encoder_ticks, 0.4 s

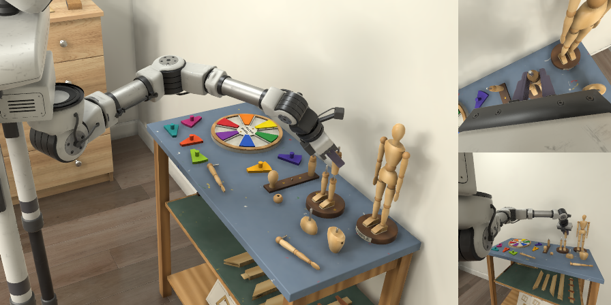R joints -42 97 90 90 117 65 -57, 943 -20 170, 65 3 -76, 4 -100 0, 22. Torso joints 633. Base. Camera 360 -1217 993, 20 82 -53, 98 -21 4
1565,3147,3072,3072,3380,2789,1394,22,633,0,0,2048

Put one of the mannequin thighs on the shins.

1565,3132,3087,3076,3400,2778,1383,0,633,0,0,2048
